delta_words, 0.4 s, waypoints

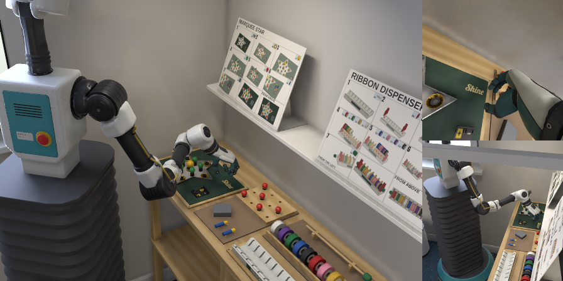R 68 1072 1637, 1 100 0, 96 -1 27, 32, tips 15 23 125, 24 71 125, 6 71 126, -10 40 66, -21 39 60. Base. Camera 1160, 1 49 87, 100 -1 0

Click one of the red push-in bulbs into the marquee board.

R right 72 down 8 near 53 ccw 2 open 1t500500500i500500500m500501500r500500500l500500500 B500500500
